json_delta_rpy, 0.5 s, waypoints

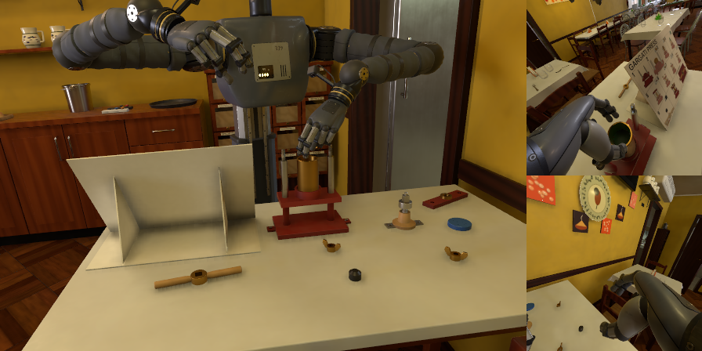R 526 -248 435, 21 54 -81, 93 15 34, 59, tips 15 10 124, 24 84 125, 6 84 125, -10 40 66, -22 39 60. L 410 -34 222, -28 -24 -93, -63 77 -1, 48, tips 14 -15 124, 24 -77 125, 6 -78 125, -10 -41 59, -22 -40 54. Camera 1201 -457 465, -89 33 -33, 37 93 -6

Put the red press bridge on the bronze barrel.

{"right": {"position": {"x": 0.0, "y": 0.0, "z": 0.1}, "thumb": {"thumb_x": 0.0, "thumb_y": -0.2, "thumb_z": 0.0}, "index": {"index_x": 0.1, "index_y": 0.3, "index_z": 0.0}, "middle": {"middle_x": 0.0, "middle_y": 0.1, "middle_z": 0.0}, "ring": {"ring_x": 0.0, "ring_y": 0.1, "ring_z": -0.1}, "little": {"little_x": 0.3, "little_y": 0.1, "little_z": -0.5}}, "left": {"position": {"x": 3.9, "y": 44.0, "z": 43.9}, "rotation": {"roll": -3.7, "pitch": -8.1, "yaw": 5.8}, "grip": 0.51, "thumb": {"thumb_x": 0.4, "thumb_y": 0.4, "thumb_z": 0.0}, "index": {"index_x": 0.0, "index_y": -1.5, "index_z": 0.0}, "middle": {"middle_x": 0.2, "middle_y": -1.2, "middle_z": 0.0}, "ring": {"ring_x": 0.3, "ring_y": 1.0, "ring_z": 5.8}, "little": {"little_x": 0.3, "little_y": 0.4, "little_z": 3.9}}}
